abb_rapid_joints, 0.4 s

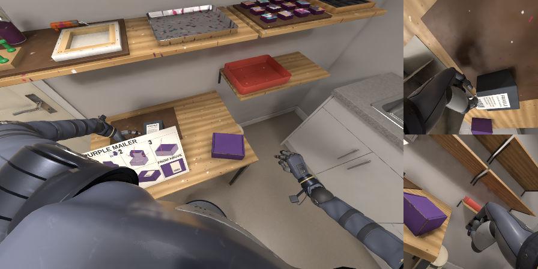R joints 23 59 -70 88 43 31 9, 498 -220 163, 53 47 -71, 53 47 70, 0, tips 21 44 80, 18 48 125, 6 43 74, -10 40 66, -22 39 60. L joints 7 74 -54 61 -35 49 -95, 365 530 96, 64 -67 -37, 43 -8 90, 12, tips 15 -28 123, 16 -65 125, 6 -44 73, -10 -40 65, -21 -39 58. Torso joints 898. Base. Head 22 58. Camera 114 26 795, 49 20 -85, 37 -93 0
T_ROB_R: MoveAbsJ [22.9,58.7,-69.9,88.2,42.8,30.6,8.9], vmax, fine, tool0;
T_ROB_R: g_MoveTo 0.0;
T_ROB_R: Set_thumb [21.0,44.3,80.3];
T_ROB_R: Set_index [17.5,48.0,124.6];
T_ROB_R: Set_middle [5.9,43.3,74.3];
T_ROB_R: Set_ring [-10.3,40.0,66.4];
T_ROB_R: Set_little [-22.3,38.6,60.0];
T_ROB_L: MoveAbsJ [6.5,74.3,-54.1,61.4,-34.6,49.4,-94.7], vmax, fine, tool0;
T_ROB_L: g_MoveTo 11.6;
T_ROB_L: Set_thumb [15.3,-27.9,123.5];
T_ROB_L: Set_index [15.5,-65.4,124.5];
T_ROB_L: Set_middle [6.4,-43.5,73.1];
T_ROB_L: Set_ring [-9.7,-40.4,65.0];
T_ROB_L: Set_little [-21.0,-39.4,58.5];
Set_torso [898.3];
Set_base [0.0,0.0,0.0];
Set_head [22.0,58.1];

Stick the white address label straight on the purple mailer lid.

T_ROB_R: MoveAbsJ [22.9,58.8,-69.8,88.3,42.9,30.6,8.8], vmax, fine, tool0;
T_ROB_R: Set_thumb [21.8,44.5,80.8];
T_ROB_R: Set_index [17.1,48.8,124.4];
T_ROB_R: Set_middle [5.9,43.1,74.6];
T_ROB_R: Set_ring [-10.3,40.0,66.3];
T_ROB_R: Set_little [-22.3,38.6,59.9];
T_ROB_L: MoveAbsJ [2.3,77.4,-55.6,72.6,-34.3,39.7,-91.2], vmax, fine, tool0;
T_ROB_L: g_MoveTo 8.0;
T_ROB_L: Set_thumb [15.3,-29.6,123.0];
T_ROB_L: Set_index [15.5,-63.9,124.7];
T_ROB_L: Set_middle [6.3,-43.5,73.3];
T_ROB_L: Set_ring [-9.8,-39.9,65.0];
T_ROB_L: Set_little [-20.7,-39.5,58.5];
Set_base [0.1,0.0,0.0];
